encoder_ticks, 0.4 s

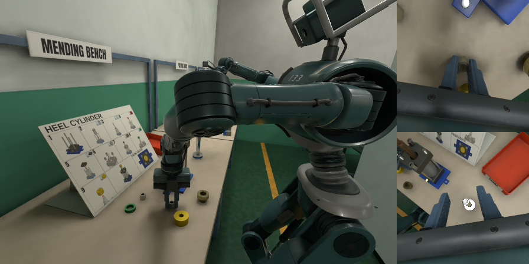R joints 103 75 -85 119 -79 64 1, 459 -233 316, 45 45 -77, 71 -70 0, 46. L joints 93 35 -124 98 -92 58 -5, 446 179 15, 0 0 -100, -93 -38 0, 17. Torso joints 406. Base. Camera 255 674 430, 22 -93 -30, -97 -24 5
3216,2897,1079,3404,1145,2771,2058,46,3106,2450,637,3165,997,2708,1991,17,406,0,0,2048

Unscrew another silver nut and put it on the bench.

3216,2896,1079,3404,1146,2771,2058,46,3107,2449,637,3166,997,2709,1993,32,406,0,0,2048
